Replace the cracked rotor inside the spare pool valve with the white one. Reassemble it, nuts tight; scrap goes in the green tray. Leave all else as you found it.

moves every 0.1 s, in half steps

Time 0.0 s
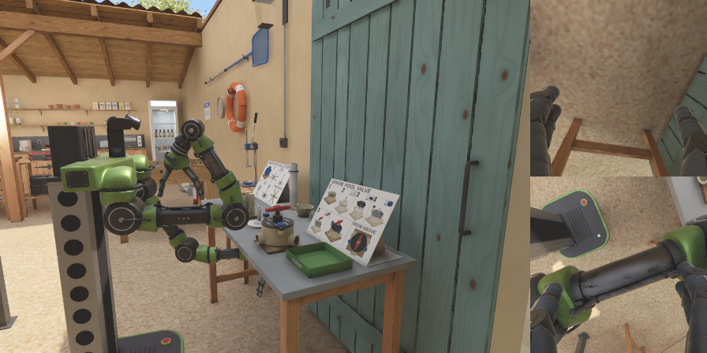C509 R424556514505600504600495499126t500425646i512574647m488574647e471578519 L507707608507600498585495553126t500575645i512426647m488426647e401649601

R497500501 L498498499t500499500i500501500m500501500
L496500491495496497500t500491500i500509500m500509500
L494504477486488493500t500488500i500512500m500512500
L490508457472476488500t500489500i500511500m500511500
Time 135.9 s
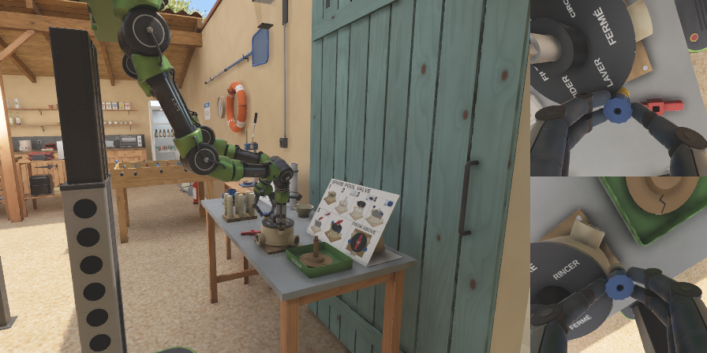C509 R517598549497599490480490402021t500480645i512518646m488518647e447522489 L501598586509600497404510525021t500520644i512483646m488482646e433508576

R500496500503604497500 L498496504502604501500
R498496499502564496500 L499496502502564501500
L499498502503532499500
L499498502503512499500
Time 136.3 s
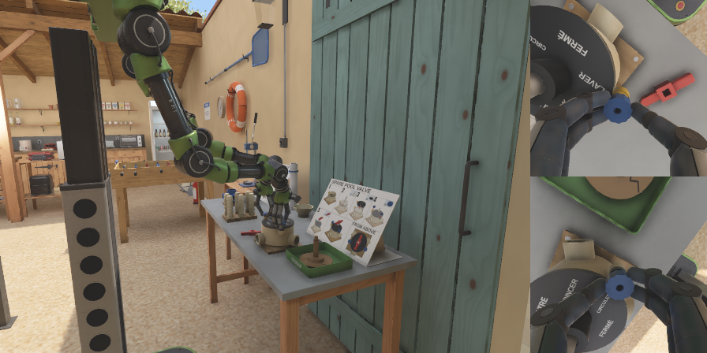C509 R517598549495600493447491416021t500480645i512518646m488518647e443524487 L501598586507600495419509558021t500520644i512483646m488482646e430510573

hold
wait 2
Rt500510496i500492497m500492497 Lt500490497i500508498m500508498
R498498499500496500500t500499500i500499500m500499500 L500498500501496498500t500499500i500501500m500501500
R498498499500476500500t500499500i500501500m500501500 L498498499501474498500t500501500i500499500m500499500
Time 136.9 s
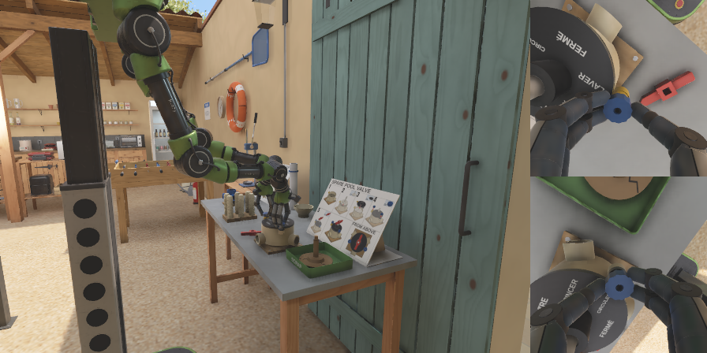C509 R517598549495600493447491416023t500478645i512518646m488518647e442524487 L501598586507600495419509559022t500521645i512482646m488482646e430511573

R497498501500448500500t500498500i500503500m500503500 L498498499500446500500t500502500i500497500m500497500
R496498500500408500500t500497500i500504500m500504500 L498498499500408500500t500503500i500496500m500496500
R496498500500376500500t500495500i500507500m500508500 L498498499500376500500t500505500i500494500m500494500
R497498501502356501500t500495500m500506500 L497498497500356500500t500505500i500494500
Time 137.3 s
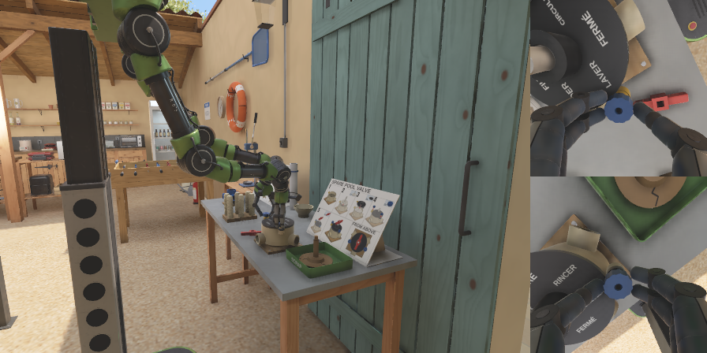C509 R517598548499600490487490401031t500474645i512523647m488523647e446523488 L501598586509600499402510518031t500525645i512478646m488477647e433508575

R497496501502348501500t500498500 L495498496499348502500
R496496500502346501500i500501500 L495498498497346501500t500501500m500498500
R496496500501346503500 L495496498497346501500t500499500
R494496499501346503500 L496498498498346499500
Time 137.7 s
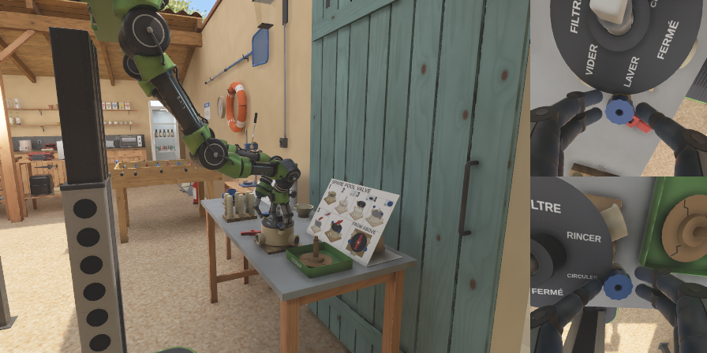C509 R517598548507599493568490427037t500472645i512526647m488527647e455518493 L501598586507600507423510436037t500528645i512474646m488474647e431509579

R495496498501346503500 L497498497498346499500
R495496496501344503500 L499498497498344499500
R497496497498344504500 L499498497498344499500
R497496497497344503500 L498496499498344499500
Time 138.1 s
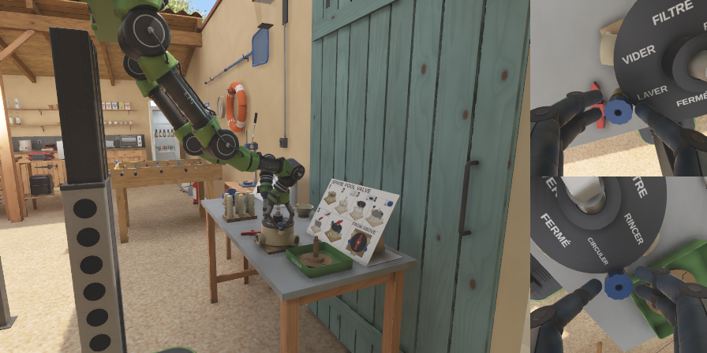C509 R517598548510600502599490507037t500472645i512526647m488527647e463511501 L502598586499599510502510401037t500527645i512474646m488474647e420516580

R497496497497346501500 L498498499499344497500
R498496495497346501500 L500498500500344496500
R500496496498350499500 L500498500502350496500
R500496496498370499500 L502496501502370496500
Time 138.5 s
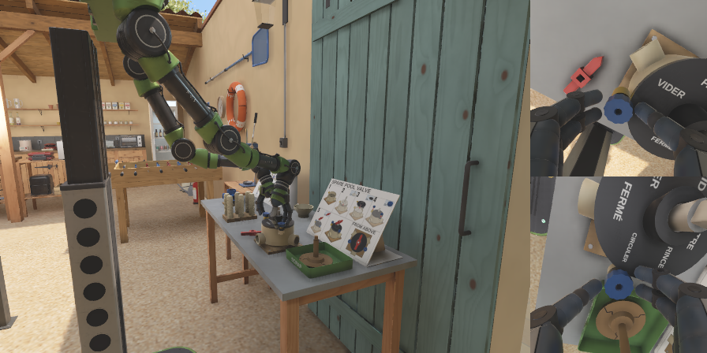C509 R517598548505600508557490581037t500472645i512526647m488527647e462509506 L501598586491599505579510439037t500527645i512474646m488474647e409522577

R500498496498396499500 L503496499502398496500
R500498496496436498500 L501498498502438496500
R499498497498468499500 L501498498502468496500
R498498499
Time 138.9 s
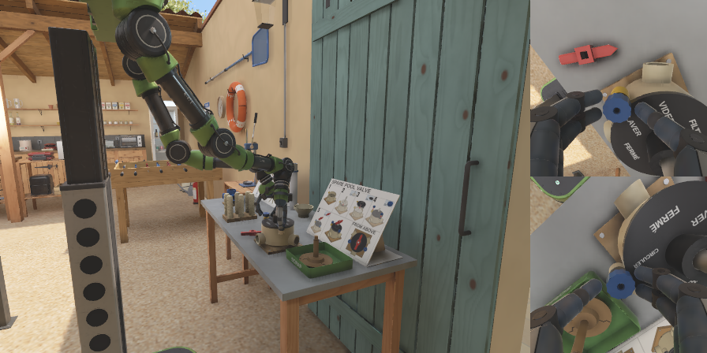C509 R517598548501600509515491598037t500472645i512526647m488527647e459511506 L502598586491600501598509480037t500527645i512474646m488474647e406524575

hold
hold
hold
Rt500504501i500495500m500494500 L498498499500502500500t500496500i500504500m500505500
hold
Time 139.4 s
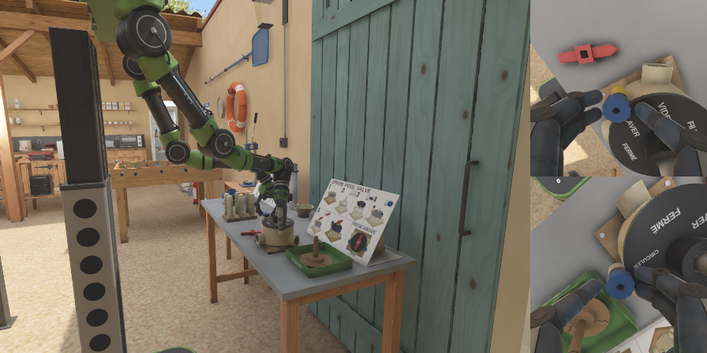C509 R517598548501600509514491599036t500473645i512525647m488526647e458511506 L502598586491600502598509481035t500527645i512474646m488474647e405524574

Rt500504500i500495500 L498500499t500496500i500504500m500505500
Rt500506500i500495500m500494500 Lt500496500i500504500m500505500
Rt500506500i500495500m500494500 Lt500496500i500504500m500505500
Rt500505500i500495500m500497500 Lt500496501i500504501m500501500
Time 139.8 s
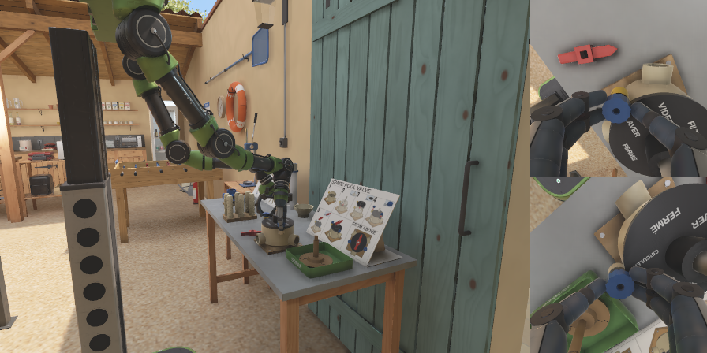C509 R517598548501600509514491599024t500479646i512520647m488520647e458511506 L502598586491600501598509481025t500522645i512479646m488479647e405524574

Rt500504499i500497499m500496499 Lt500501500i500504500
R499500497500504500500t500512495i500491497m500490496 L498498499500504500500t500497499i500502499m500505499
R498500499501524498500t500519491i500485494m500484493 L498498499500524500500t500489496i500508497m500511497
R498498499499552497500t500521491i500483494m500482493 L497500497500552500500t500484494i500510496m500514495
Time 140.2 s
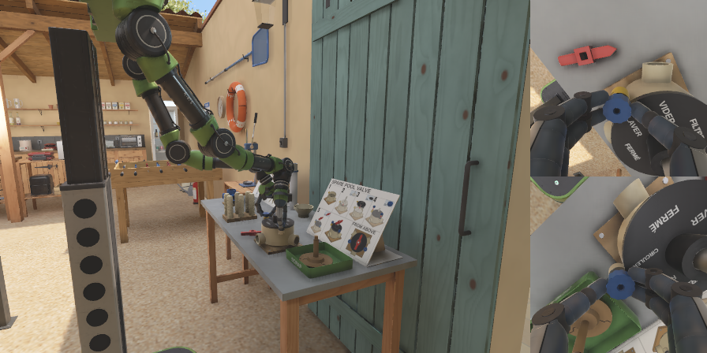C509 R517598548502600509521491597021t500481645i512519646m488519647e459511506 L502598586491600502596509474022t500520645i512481646m488481647e405524575

R497498501501592498500t500520491i500483493m500482493 L497500497500592500500m500512496
R497498501500622500500i500483494 L495498496500624500500i500511497m500512496
R497498501500644500500 L495498498500644500500t500484494i500511496m500513496
R497496501500652500500i500484494 L495498498498652499500t500482493i500512496m500514495
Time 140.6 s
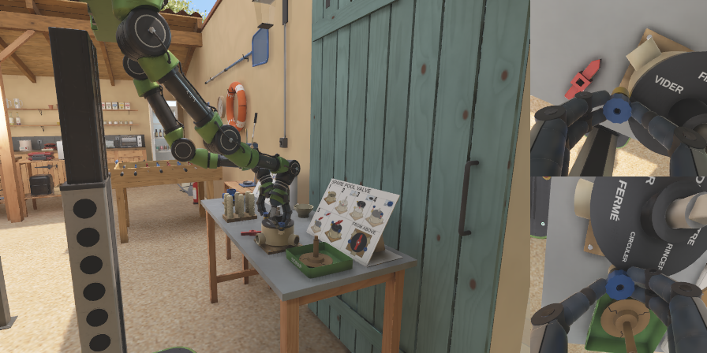C509 R517598548508600505578490562021t500480645i512518646m488518646e463508506 L501598585495599509557510419021t500520645i512482646m488482647e410522577

R497496501500656500500 L495498498498654499500t500480492i500514495m500516494
R497498501500656500500 L494498499497656501500t500479491
R499498502501656503500 L494498499497656501500
R499498502502656501500 L495498502498656504500
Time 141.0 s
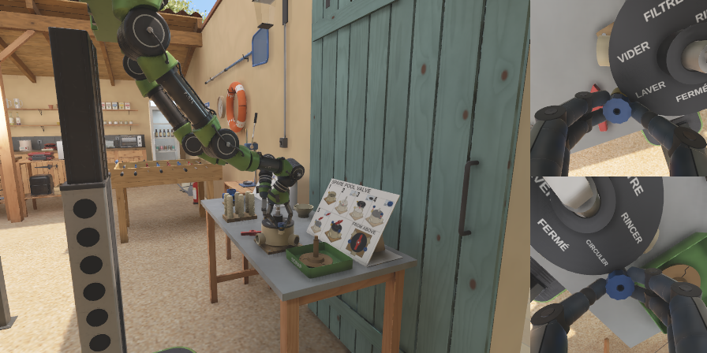C509 R517598549509600497597490479021t500480645i512518646m488518646e462511501 L501598585504600509473510404021t500520645i512482646m488482646e421516580

R500498500502656501500 L495498502498654504500
R500498500503656499500 L495498502501654503500
R500498500503656499500 L497498503501654503500
R500498500503656499500 L496498505501656503500
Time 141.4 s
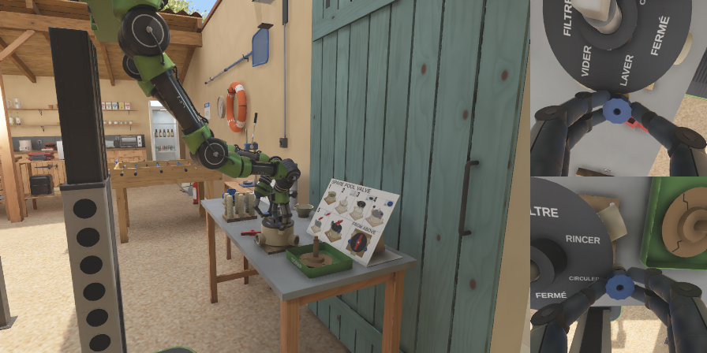C509 R517598549504599490545490411021t500480645i512518646m488518646e454518493 L501598585509600503409510461021t500520645i512482646m488482646e431509579

R501498498503658499500 L498498505501656503500
R501498498503652499500 L498498504502652501500
R500498500502632496500 L498498504504632502500
R500498500502602496500 L498498504504604500500
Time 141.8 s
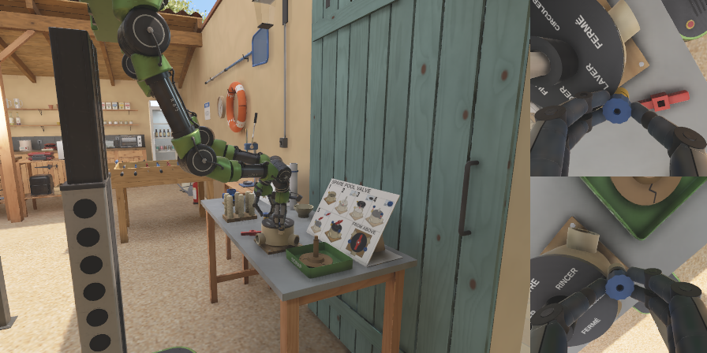C509 R517598549495600491465490407021t500480645i512518646m488518646e445523488 L501598586508600495409509541021t500520645i512482646m488482646e432509575

R498498499502564496500 L499498502504564500500
L499498502503532499500
R498498499501512498500 Lt500486495i500510496m500512496
hold
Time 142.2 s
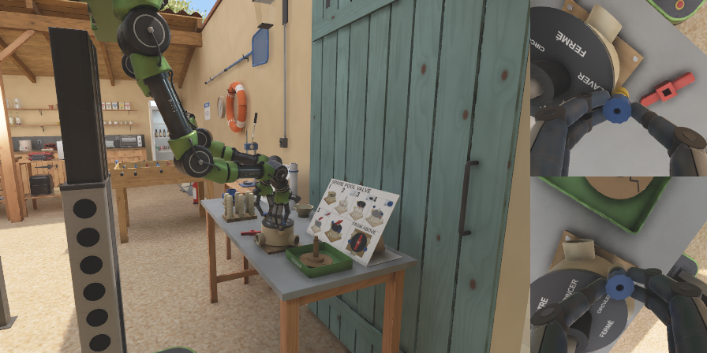C509 R517598549495600493447491416021t500480645i512518646m488518646e443524487 L501598586507600494419509558021t500520645i512482646m488482646e430511573

Lt500484494i500512496m500513496
Lt500482493i500513495m500515495
Rt500511496i500492497m500491497 Lt500491497i500507498m500508498
Rt500499500i500499500m500499500 Lt500501500i500500501m500501500
R498498499500488500500t500499500i500501500m500501500 L498498499500488500500t500502500i500498500m500499500
R497498501500464500500t500498500i500503500m500503500 L498498499500464500500t500502500i500497500m500497500
R496498500500428500500t500497500i500504500m500504500 L498498499500428500500t500503500i500496500m500496500
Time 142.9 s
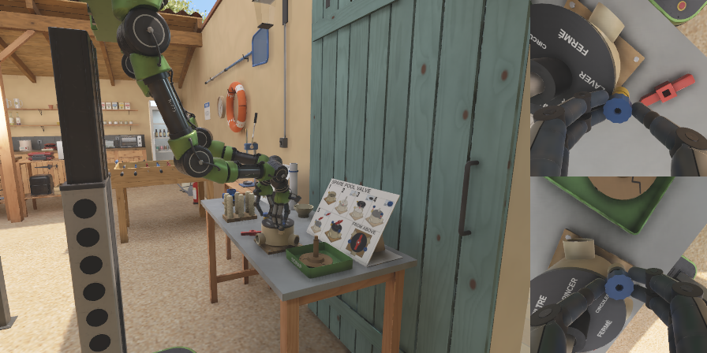C509 R517598549495600493452491413025t500477645i512520646m488520647e443524487 L501598586508600495416509553026t500523645i512480646m488480647e431510573

R496498500500392500500t500495500i500507500m500507500 L498498499500390500500t500505500i500495500m500493500
R496498500500364500500t500494500 L497498497500364500500t500505500i500495500m500495500
R497498501502352501500 L495498496499352502500t500504500
R496498500502346501500 L495498498499348502500t500501500
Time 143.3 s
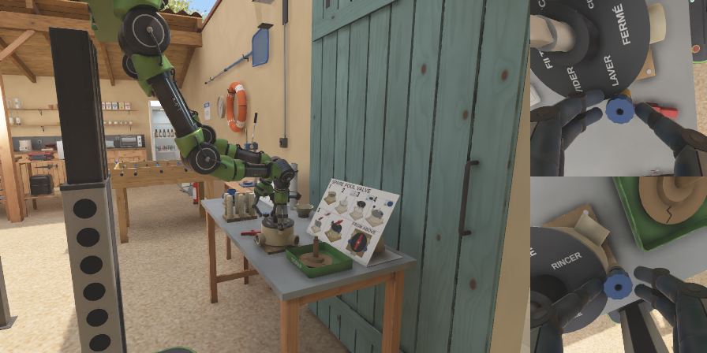C509 R517598548502599490519490402037t500472645i512526647m488526647e449521490 L501598585510600502401510486037t500528645i512475646m488474647e434507577

R496498500501346503500t500499501 L495498498499346502500
R494498499501344503500 L496498498497346501500
R494498499501344503500 L496498498498344499500
R495498498501344503500 L498498499498344499500
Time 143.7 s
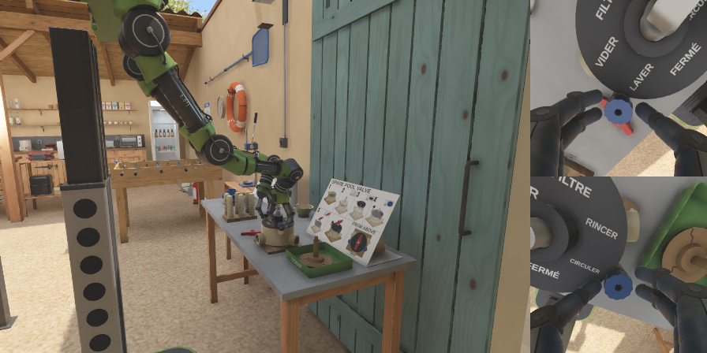C509 R517598549509599495588490454038t500472645i512527647m488526647e459515496 L501598586504600509448510415037t500528645i512474646m488474647e428512580

R495498496498346504500 L499498497498344499500
R495498496498346504500 L499498497499346497500
R499494497499346502500t500501500 L499498497499346497500
R499496497499346502500 L498498499499344497500
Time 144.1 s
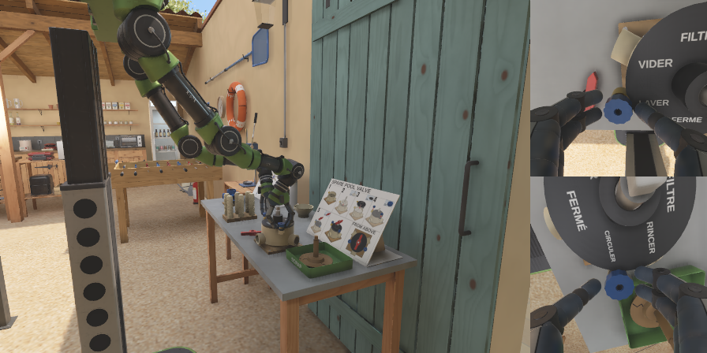C509 R517598548509600504591491540038t500471646i512527647m488526647e464509504 L501598586496599509534510406037t500528645i512474646m488474647e415519579

R499496497498346499500 L500498500499344497500t500500501
R499496497498358499500 L500498500502358496500
R499496497498382499500 L502498501502382496500
R499496497498416499500 L503498499502418496500
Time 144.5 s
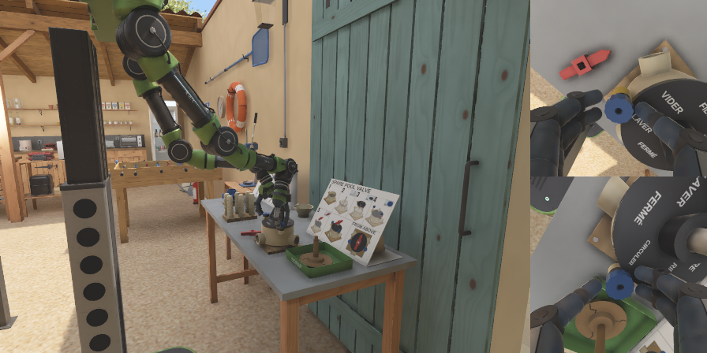C509 R517598548503600509533491594038t500472646i512527647m488526647e460510506 L501598586490600503592510462037t500528646i512474646m488474647e407523575

L503498499502454496500
hold
hold
hold
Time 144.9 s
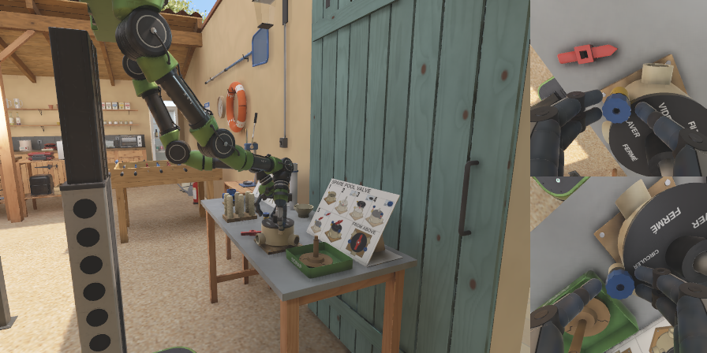C509 R517598548501600509514491599038t500472646i512527647m488526647e458511506 L502598586491600502598509481037t500528646i512474646m488474647e405524574

hold
Rt500505500i500496500m500495500 Lt500495499i500504500m500505499
Rt500506500i500495500 Lt500494499i500505500m500506499
Rt500506500i500495500m500495500 Lt500494500m500505500
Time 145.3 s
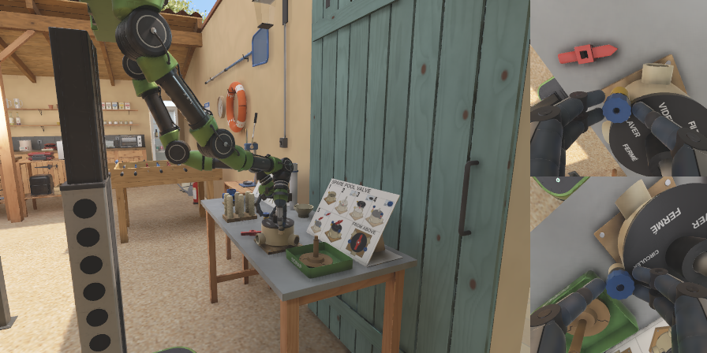C509 R517598548502600509514491599029t500477646i512523647m488523647e458511506 L502598586492600502598509481029t500523645i512477646m488478646e405524574

Rt500506500i500495500m500495500 Lt500496500i500505500m500504500
Rt500506500i500495500m500495500 Lt500496500i500505500m500504500
Rt500501500i500495500m500494500 Lt500501500m500501500
Rt500503499i500499500m500498499 Lt500495499i500503499m500504499
R498500499500502500500t500511496i500493498m500492497 L498498499500504500500t500486495i500509497m500510497
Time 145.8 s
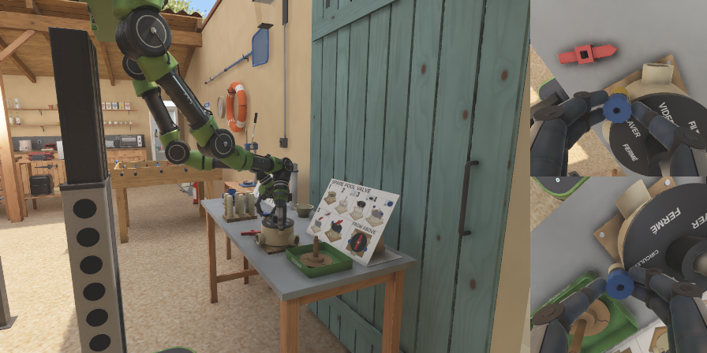C509 R517598548502600509514491599024t500479646i512520647m488520647e458511506 L502598586492600502598509481024t500521646i512480647m488480647e405524574

R499500497500520500500t500520491i500487495m500486494 L498498499500522500500t500478490i500515494m500517494
R498498499500546500500t500525488i500483493m500481493 L496498498500548500500t500477489i500517493m500517493
R498498499500582500500t500524489i500483493 L495498498500582500500i500518493m500518493
R497496501501612498500t500523490 L495498498500612500500
